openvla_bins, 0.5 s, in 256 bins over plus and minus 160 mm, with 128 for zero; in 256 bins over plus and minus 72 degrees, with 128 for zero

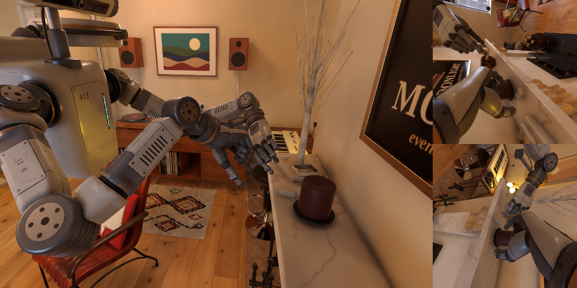R 67 71 557, 53 84 11, 40 -37 84, 36, tips 15 11 124, 15 82 125, 6 44 74, -10 40 66, -21 39 59. L 171 62 699, 59 81 3, 41 -34 85, 43, tips 15 -7 124, 15 -87 125, 6 -44 74, -10 -40 66, -21 -39 59. Camera 408, 1 -92 -39

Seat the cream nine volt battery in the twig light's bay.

113 128 109 128 128 128 96 128 128 128 128 128 128 128 128 128 128 128 128 128 128 128 135 144 117 128 128 127 116 128 128 128 128 128 128 128 128 128 128 128 128 128 128 128
